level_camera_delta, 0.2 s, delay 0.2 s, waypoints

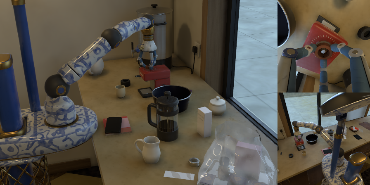R 35 704 1994, 1 100 0, -28 0 96, 38, tips 0 -27 147, 23 13 146, -23 13 146. Base. Camera 877, -1 40 92, 100 4 0

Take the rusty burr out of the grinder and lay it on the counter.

R500487500500500500486t500507498i494495497m505497498 B501500500
